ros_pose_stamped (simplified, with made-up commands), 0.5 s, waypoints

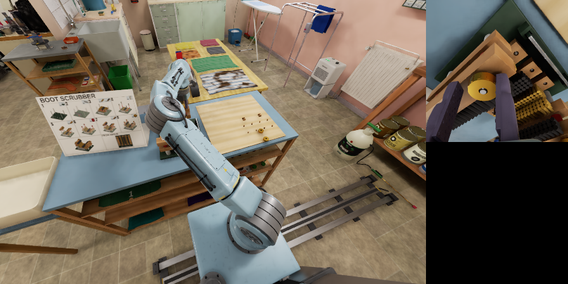R 693 89 146, 0 0 -100, -58 -82 0, 39. Base. Head -19 52. Camera 11 160 665, 59 -20 -78, -32 -95 0
pose: {position: {x: 0.6929, y: 0.0886, z: 0.1459}, orientation: {x: -0.953, y: 0.303, z: -0.002, w: 0.000}}
gripper: {position: 0.0392}
base: {forward: 0.0000, left: 0.0000, turn_left: 0.000}
head: {pan: -0.328, tilt: 0.901}

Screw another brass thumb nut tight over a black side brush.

pose: {position: {x: 0.7060, y: 0.0821, z: 0.1454}, orientation: {x: -0.992, y: -0.123, z: -0.002, w: 0.001}}
base: {forward: 0.0000, left: 0.0002, turn_left: 0.000}
